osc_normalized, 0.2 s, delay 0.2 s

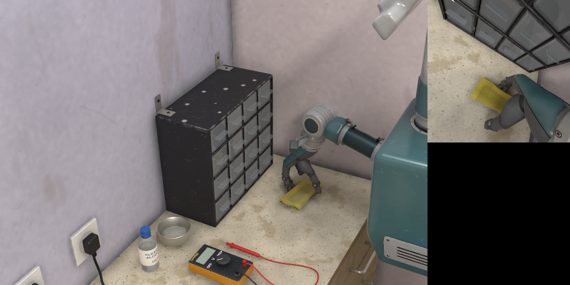R 445 -428 33, -34 5 -94, 93 -16 -34, 80, tips 17 -1 125, 21 94 126, 4 93 125, -9 38 58, -21 38 55. Camera -87 821 1025, 47 -71 -53, -85 -52 -5

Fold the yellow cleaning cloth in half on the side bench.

[0.033, -0.017, -0.026, -0.025, -0.196, 0.045, -0.68, 0.000, 0.000, 0.000, 0.000, 0.000, 0.000, 0.000, 0.000, 0.000, 0.000, 0.000, 0.000, 0.000, 0.000, 0.000]
